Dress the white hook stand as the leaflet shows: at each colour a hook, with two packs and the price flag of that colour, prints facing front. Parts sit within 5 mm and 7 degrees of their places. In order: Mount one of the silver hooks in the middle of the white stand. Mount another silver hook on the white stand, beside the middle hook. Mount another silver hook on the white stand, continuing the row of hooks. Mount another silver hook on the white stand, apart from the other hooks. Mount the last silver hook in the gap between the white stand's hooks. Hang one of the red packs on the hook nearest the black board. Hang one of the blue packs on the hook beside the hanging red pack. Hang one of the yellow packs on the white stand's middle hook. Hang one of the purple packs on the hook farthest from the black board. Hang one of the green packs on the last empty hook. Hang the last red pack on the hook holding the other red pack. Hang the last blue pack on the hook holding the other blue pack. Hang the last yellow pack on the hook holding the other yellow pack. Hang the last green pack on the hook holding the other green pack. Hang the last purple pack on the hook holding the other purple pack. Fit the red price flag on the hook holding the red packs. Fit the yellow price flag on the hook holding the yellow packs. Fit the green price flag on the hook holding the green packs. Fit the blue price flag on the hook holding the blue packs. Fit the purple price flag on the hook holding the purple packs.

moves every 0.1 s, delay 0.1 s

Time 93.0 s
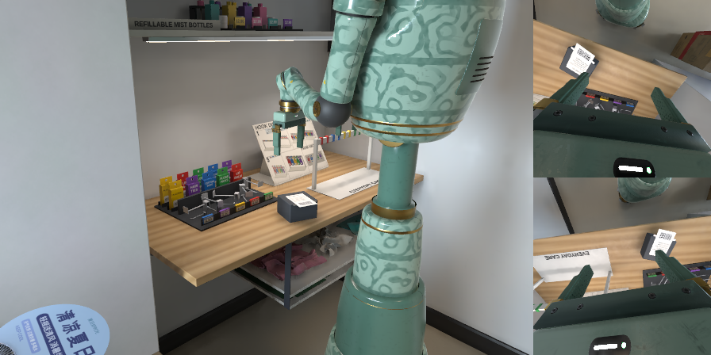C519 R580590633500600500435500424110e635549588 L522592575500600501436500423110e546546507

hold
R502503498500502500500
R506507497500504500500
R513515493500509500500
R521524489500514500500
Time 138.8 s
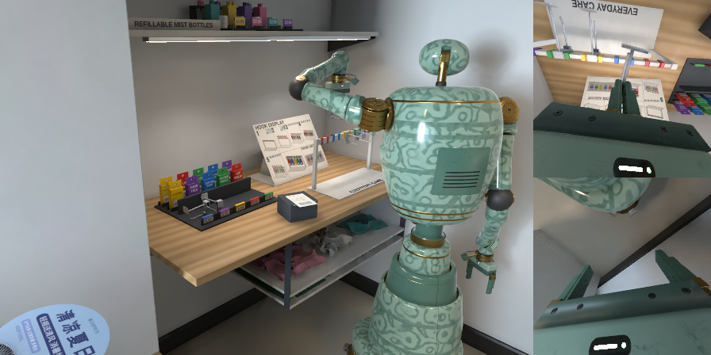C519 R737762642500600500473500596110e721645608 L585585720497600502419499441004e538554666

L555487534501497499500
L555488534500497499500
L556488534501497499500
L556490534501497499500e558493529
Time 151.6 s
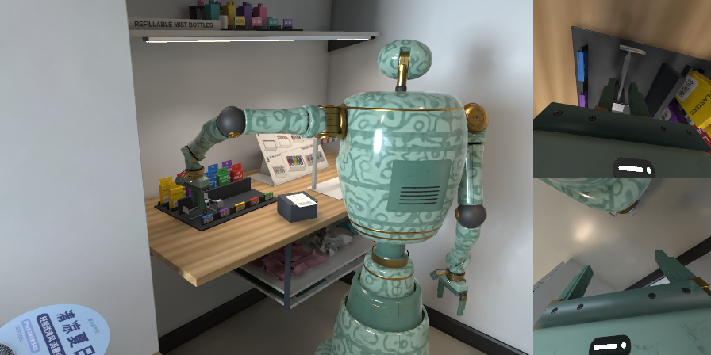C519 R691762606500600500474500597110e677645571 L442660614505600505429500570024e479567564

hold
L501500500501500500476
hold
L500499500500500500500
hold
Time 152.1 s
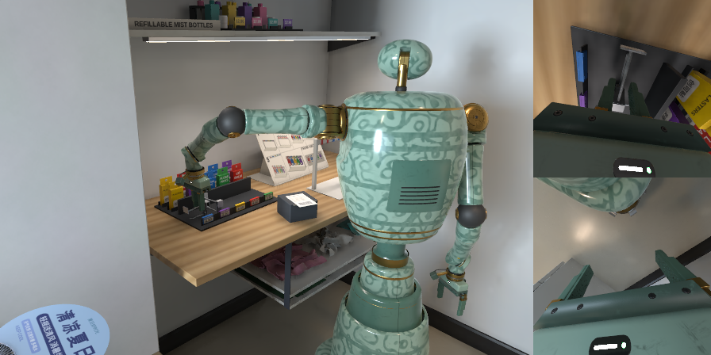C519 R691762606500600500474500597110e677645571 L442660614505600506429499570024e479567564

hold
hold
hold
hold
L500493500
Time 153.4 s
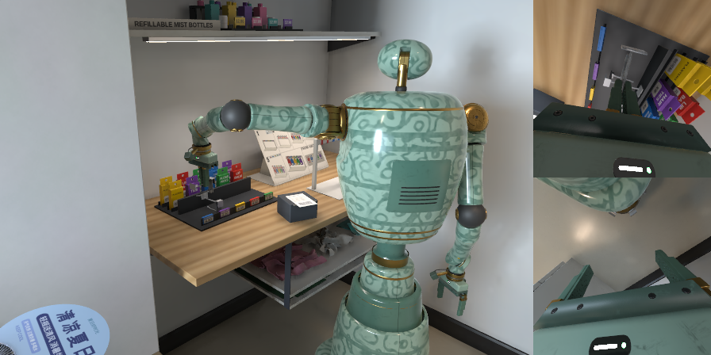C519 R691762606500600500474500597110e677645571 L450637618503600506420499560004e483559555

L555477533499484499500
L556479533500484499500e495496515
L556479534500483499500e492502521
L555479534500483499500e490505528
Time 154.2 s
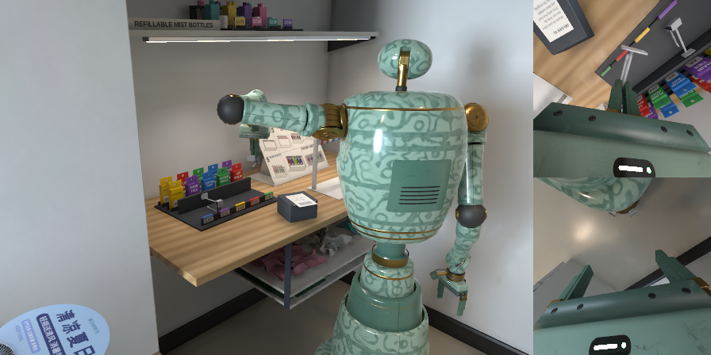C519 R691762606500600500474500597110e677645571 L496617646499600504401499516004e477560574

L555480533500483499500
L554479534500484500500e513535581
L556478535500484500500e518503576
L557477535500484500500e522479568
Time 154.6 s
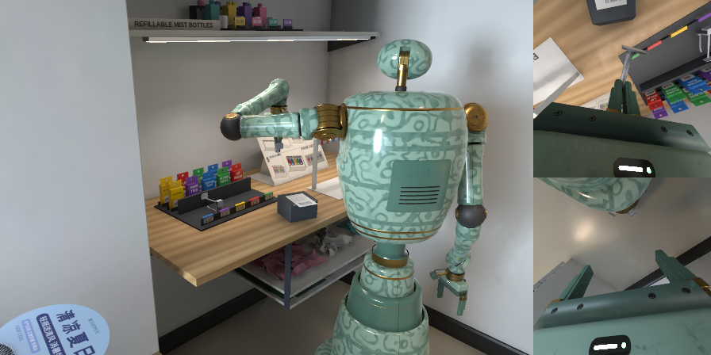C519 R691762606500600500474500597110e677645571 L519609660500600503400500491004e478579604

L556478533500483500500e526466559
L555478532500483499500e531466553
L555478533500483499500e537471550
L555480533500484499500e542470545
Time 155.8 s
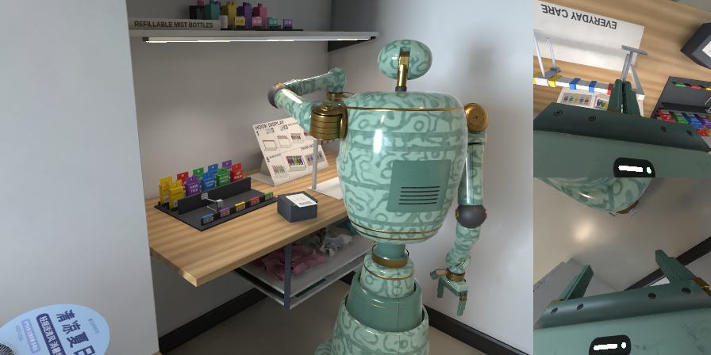C519 R691762606500600500474500597110e677645571 L576602693498600501425499434004e517560655

L500506500
hold
hold
hold
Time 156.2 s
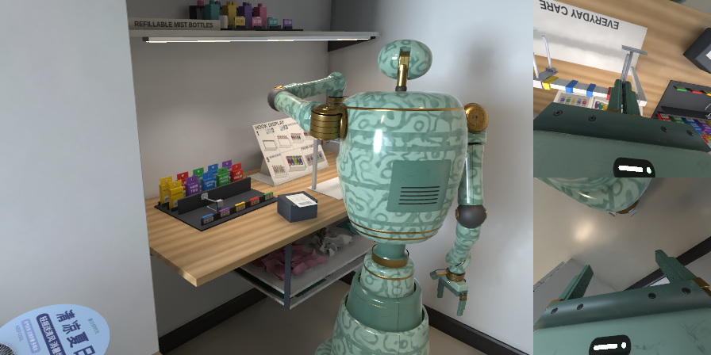C519 R691762606500600500474500597110e677645571 L577606694499600501427500431004e517563655

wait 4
L499500499
hold
hold
L500499499
hold
hold
L499501501499500500500
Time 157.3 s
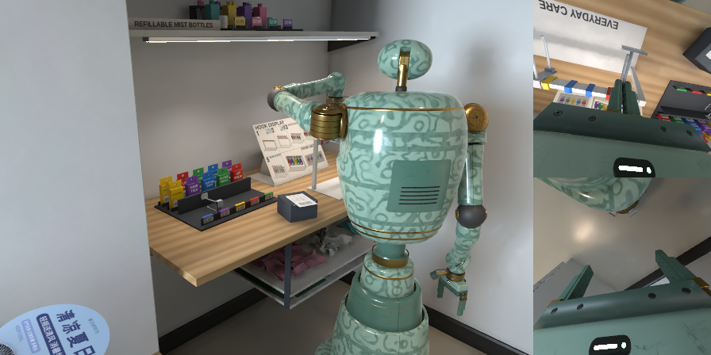C519 R691762606500600500474500597110e677645571 L577606693499600501427500431004e516563655

L497502502498500500500
L495505502498500499500
L495508502498500499500
L496512502
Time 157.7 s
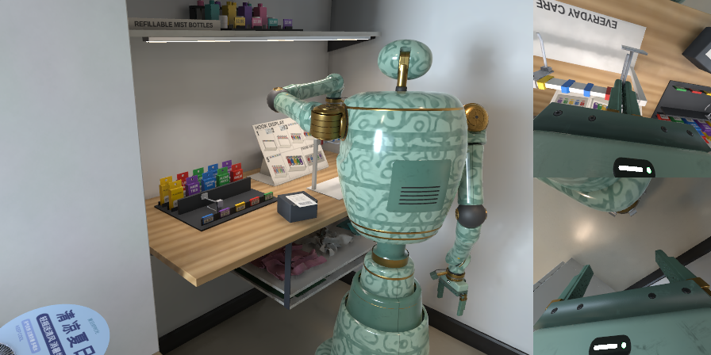C519 R691762606500600500474500597110e677645571 L575608694500600498427499431004e516564655

L499516501
L500516500
L500512500
L500507499
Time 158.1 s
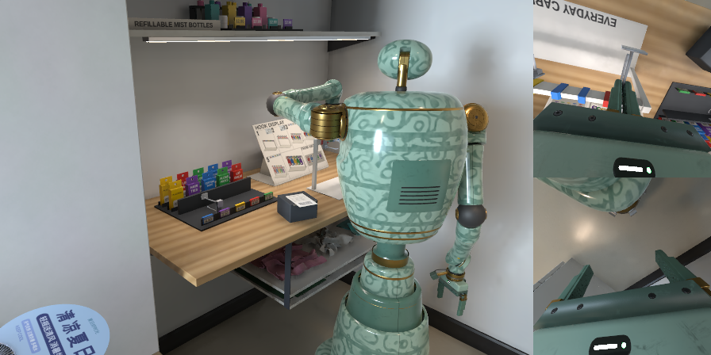C519 R691762606500600500474500597110e677645571 L575615695500600497427498431004e516568655

hold
L500501499
Le501505501
hold
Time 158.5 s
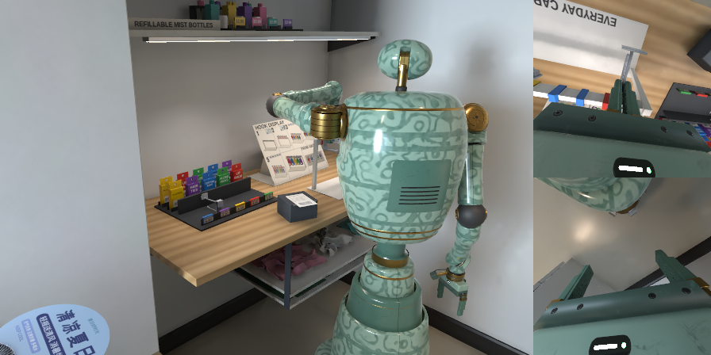C519 R691762606500600500474500597110e677645571 L575616695500600498427498431004e515569655

hold
L500501500499500500520
hold
hold
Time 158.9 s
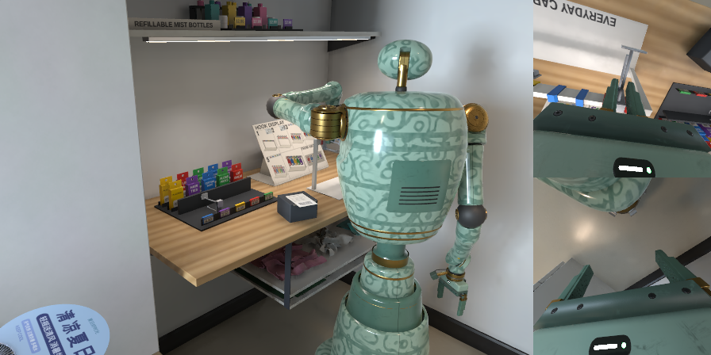C519 R691762606500600500474500597110e677645571 L574616695499600497427498431024e516570655

hold
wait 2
Le499494499
Le500484499
Le500476498
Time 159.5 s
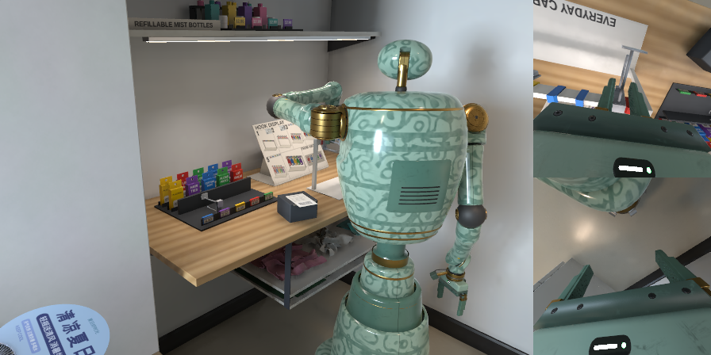C519 R691762606500600500474500597110e677645571 L575616695500600497427498431024e516569655

Le500473497
Le501475497
Le502478497
hold
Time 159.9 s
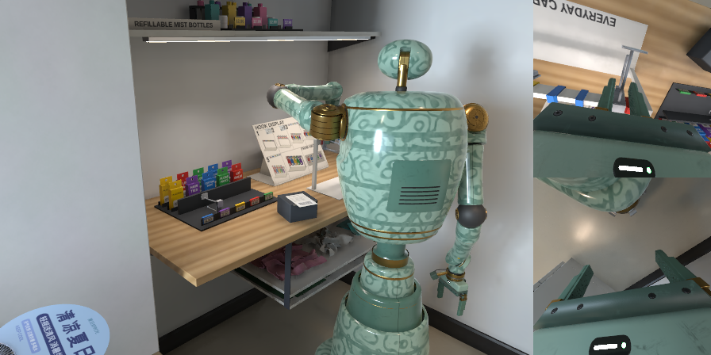C519 R691762606500600500474500597110e677645571 L575616695499600497427498431024e516559654

hold
hold
hold
L500493499
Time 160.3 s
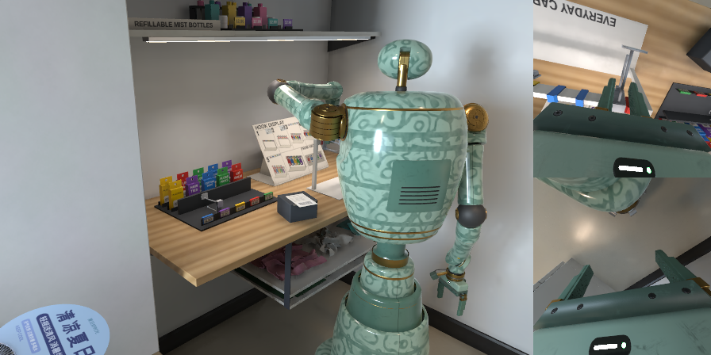C519 R691762606500600500474500597110e677645571 L575616695500600497427498431024e517556654

L499485499
L498476499500505500500
L494471497500511500500
L483476490501518500500
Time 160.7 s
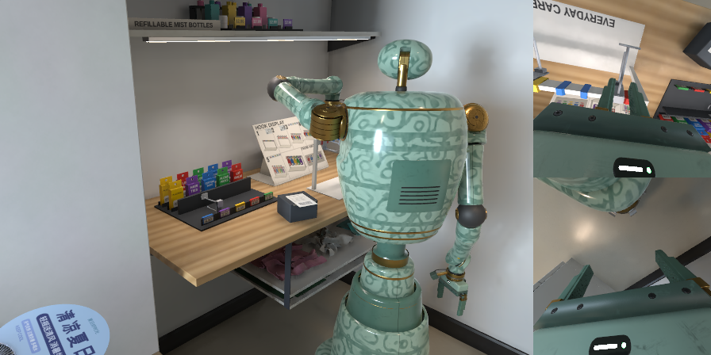C519 R691762606500600500474500597110e677645571 L574609695500600497424498435024e516553653

L471486483501524500500
L460498477500529500500
L454508473500532500500
L452515471501534500500
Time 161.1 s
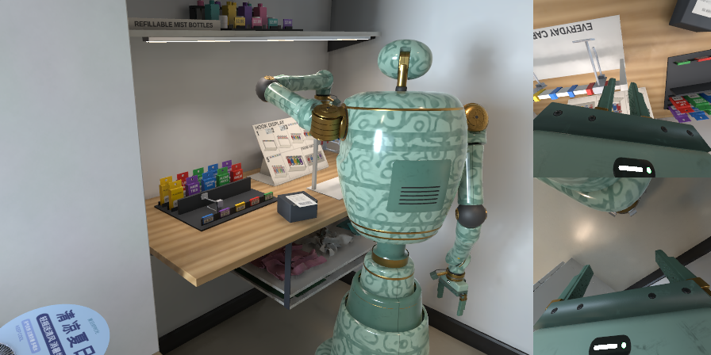C519 R691762606500600500474500597110e677645571 L560604687499600499406499467024e506552646

L451518471501535500500
L451519471500535500500
L452519471500535500500
L453519471500534500500
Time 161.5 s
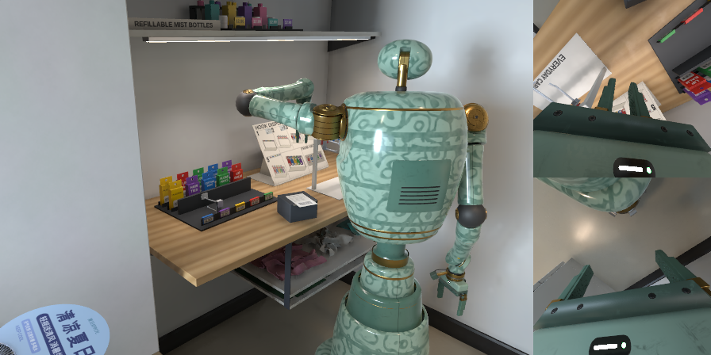C519 R691762606500600500474500597110e677645571 L540612675500600502402499518024e488563629

L452518471500534500500
L452518471501535500500
L452518471501535499500
L453518471500534499500
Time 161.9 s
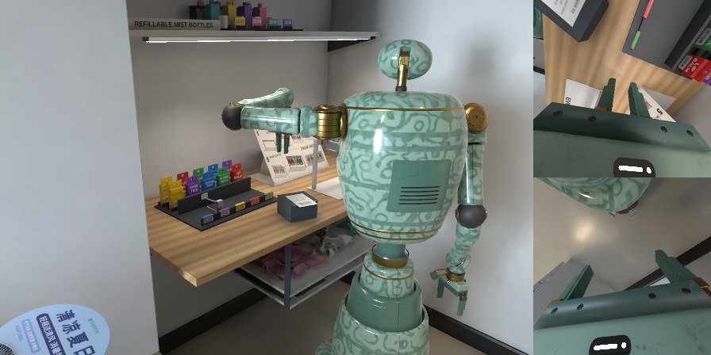C519 R691762606500600500474500597110e677645571 L522619665501600503419499559024e478571606

L453518471500535500500
L453518471500535500500
L452518471500535499500
L452518471500535499500
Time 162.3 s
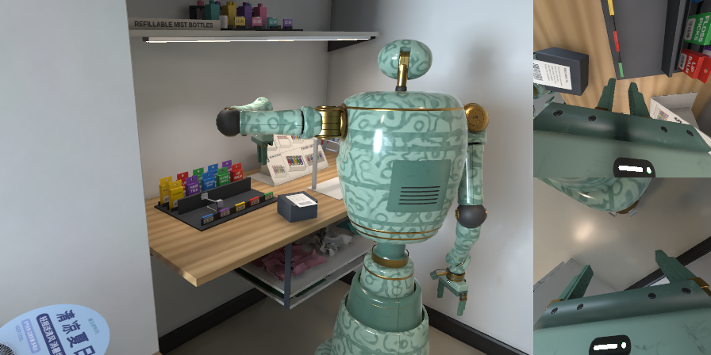C519 R691762606500600500474500597110e677645571 L499628651504600502465500594024e475571583

L453517471501535499500
L453517471500535499500e505501473
L453517471500535500500
L453518471500535500500
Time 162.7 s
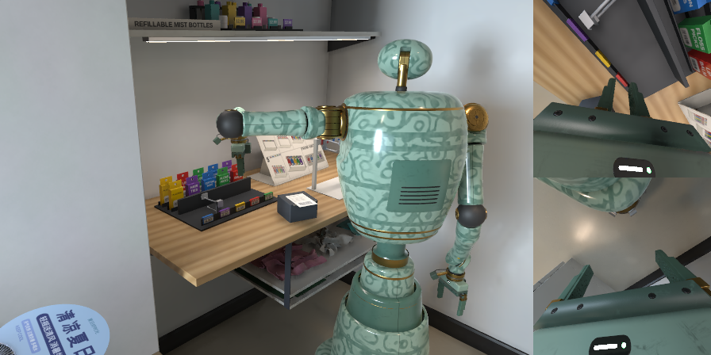C519 R691762606500600500474500597110e677645571 L478635639506600499515500599024e477570569

L454520471500534500500
L460520475500531499500
L467520480500527500500
L479517487500520501500e500505500
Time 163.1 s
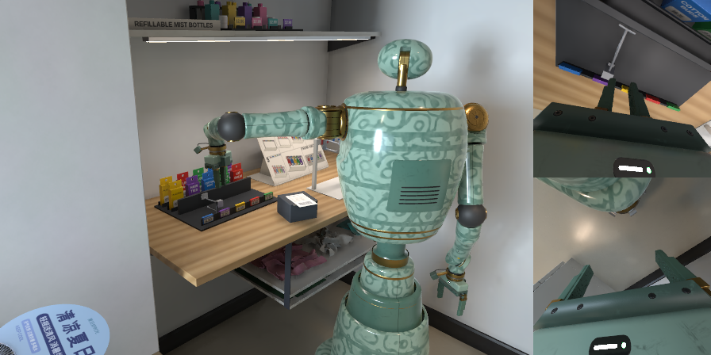C519 R691762606500600500474500597110e677645571 L460644628507600496559499581024e479570564

L489513494500513501500e499507502
L496507498500506500500e499505503
L499502500500502500500e499501503
hold
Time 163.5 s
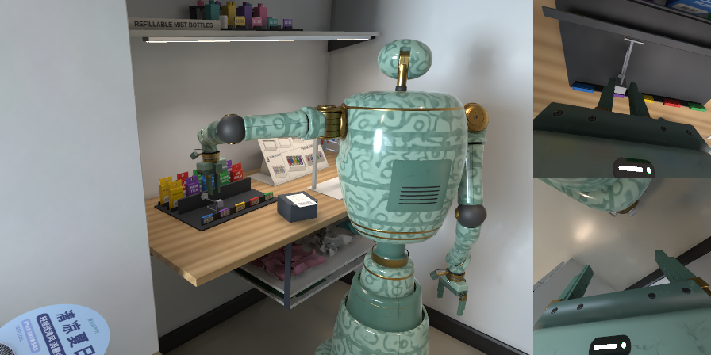C519 R691762606500600500474500597110e677645571 L455649625506600495571499570024e479572564

hold
hold
L500504502500501501500
L499509503
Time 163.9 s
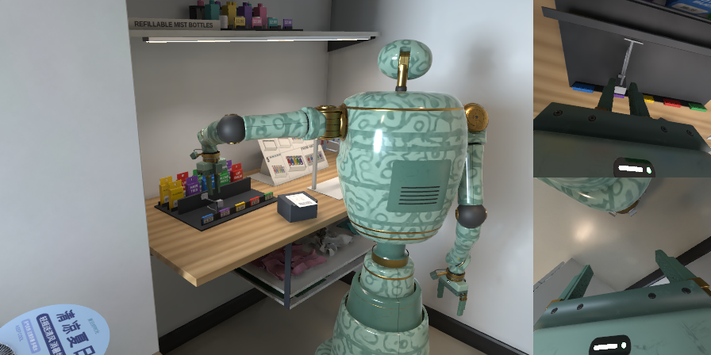C519 R691762606500600500474500597110e677645571 L455649625505600495571500570024e479572564

L499516503500500501500
L500521502500500501500
L500519500
L500515500
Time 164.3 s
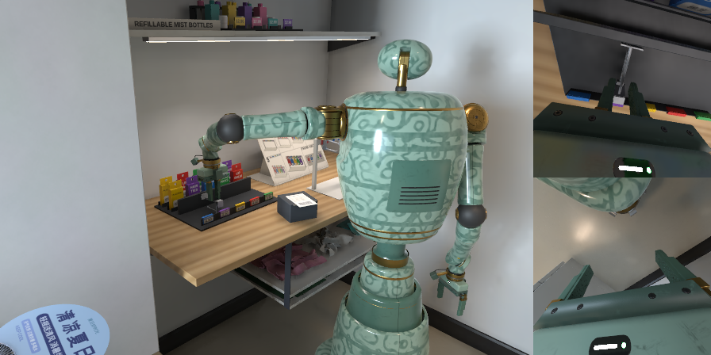C519 R691762606500600500474500597110e677645571 L455657627504600495572501569024e478573567

L500508500
L500503500
hold
hold
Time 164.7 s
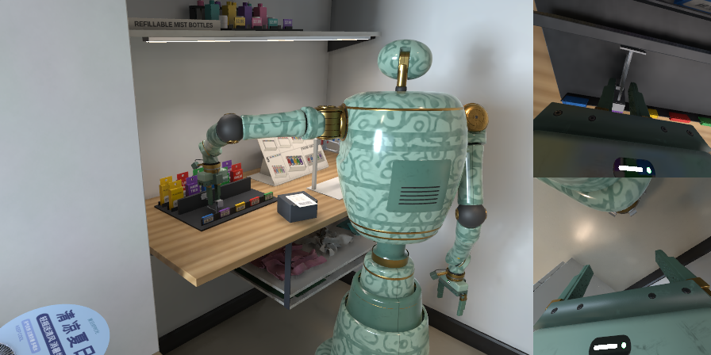C519 R691762606500600500474500597110e677645571 L455660626504600495572501569024e477573569

L500500500500500500476
hold
hold
hold
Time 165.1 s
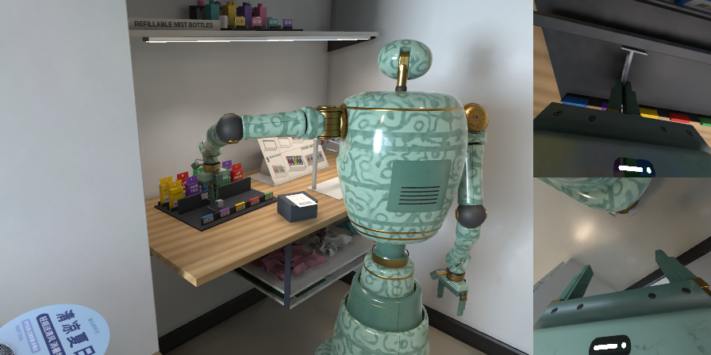C519 R691762606500600500474500597110e677645571 L454660627504600495572501569004e477573569

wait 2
L500493500
L500484500
L501472500
L501462500
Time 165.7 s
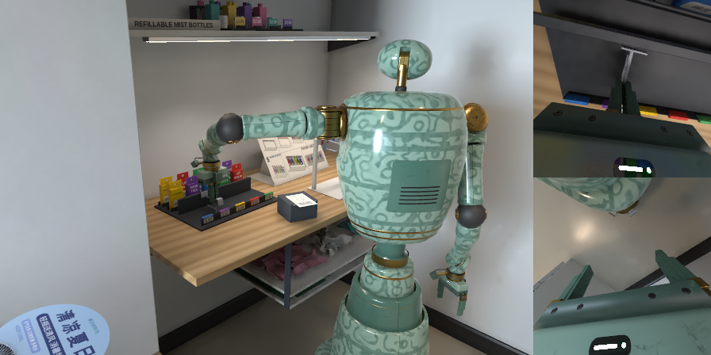C519 R691762606500600500474500597110e677645571 L454658627504600495572501569004e478573568

L502461501500497500500
L506466503499493500500e502499494
L518470511499487500500
L531471519500480500500
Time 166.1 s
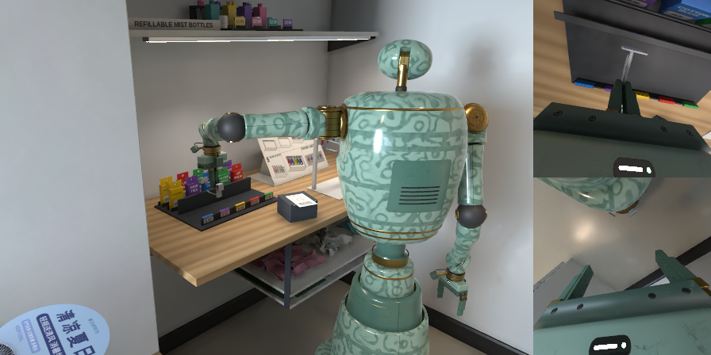C519 R691762606500600500474500597110e677645571 L456642627504600495569501573004e479571564

L543472526500474500500
L550473531500471500500
L553475533500469500500
L554475533500469499500
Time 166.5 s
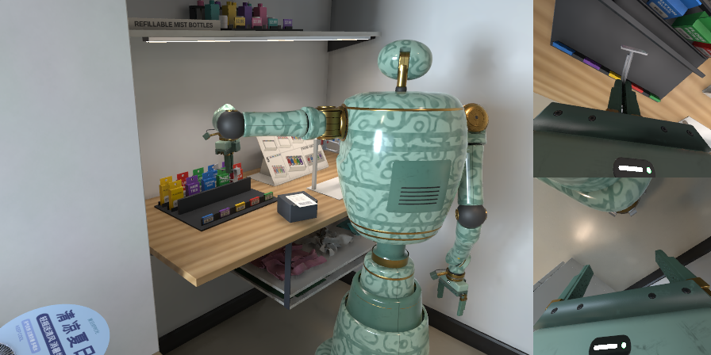C519 R691762606500600500474500597110e677645571 L469631635504600497544501590004e478569567

L554475533500469499500
L554475533500469500500
L555475533500469500500
L554475533500469500500e499506552
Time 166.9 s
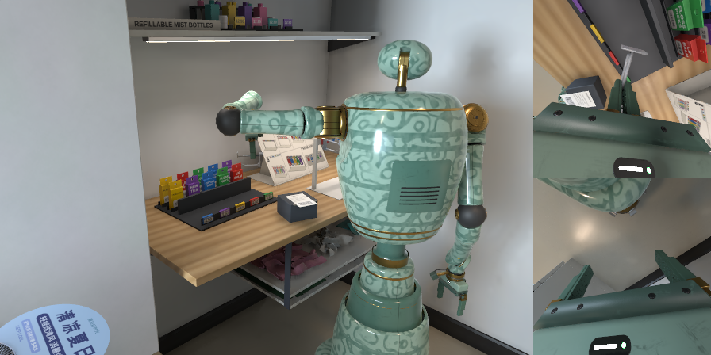C519 R691762606500600500474500597110e677645571 L495619651504600500494501600004e476569581

L553475532500469500500e504499558
L553475532500469500500
L553475532500469500500
L553476532500468500500
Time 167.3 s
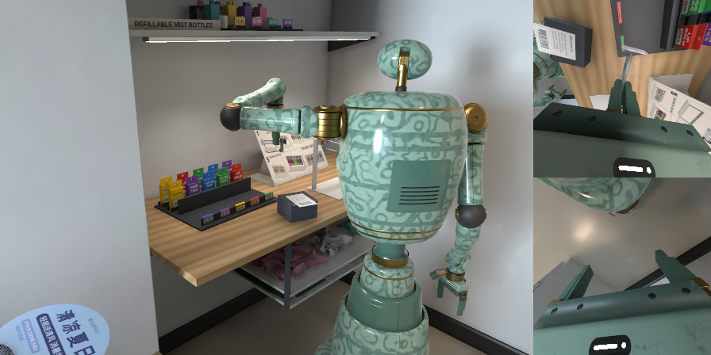C519 R691762606500600500474500597110e677645571 L518608664504600502451500587004e477570604

L553475532500469500500
L553475532500469500500
L553475532500469500500
L552475532500469500500
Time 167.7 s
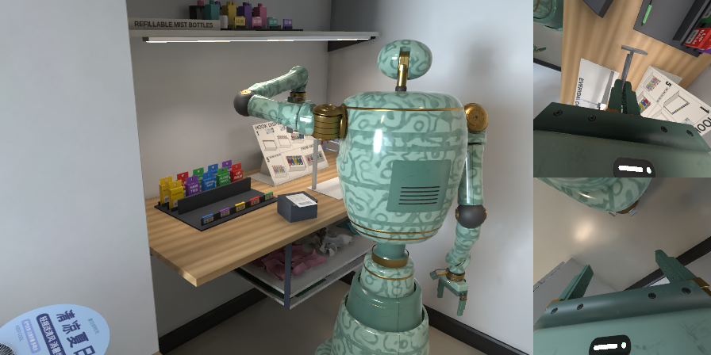C519 R691762606500600500474500597110e677645571 L541598678502600502417500556004e488561629

L552475531500468500500
L553475532501468500500
L553475532501469500500
L552477532501470500500
